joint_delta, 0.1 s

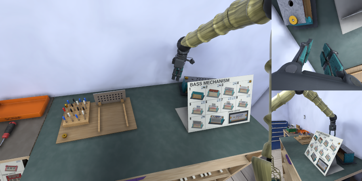R joints 130 22 12 81 -30 -52 135, 865 -367 170, 1 0 -100, -81 58 -1, 36. Torso joints 686. Base. Head -5 41. Camera 134 -8 693, 75 -7 -65, -9 -100 0

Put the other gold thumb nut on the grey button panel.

R513486528557475519451500 T501 B500500500
